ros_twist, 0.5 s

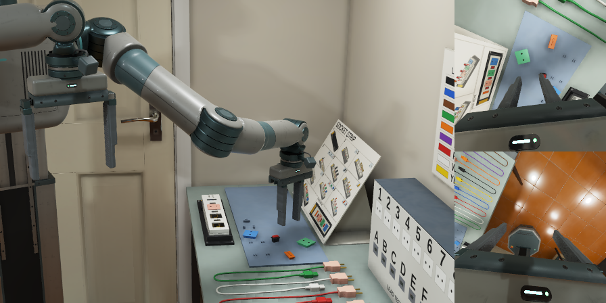R 626 -15 434, 0 0 -100, 0 -100 0, 128. L 318 687 71, -1 0 -100, 16 -99 0, 48. Base. Camera 1716 -318 803, -83 47 -30, 49 87 1

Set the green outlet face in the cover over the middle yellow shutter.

right_twist: {linear: {x: 0.000, y: 0.000, z: 0.000}, angular: {x: 0.00, y: 0.00, z: 0.00}}
right_gripper: {position: 0.128}
left_twist: {linear: {x: 0.055, y: 0.027, z: -0.030}, angular: {x: 0.00, y: 0.00, z: 0.10}}
left_gripper: {position: 0.048}
cmd_vel: {linear: {x: 0.000, y: 0.000}, angular: {z: 0.000}}
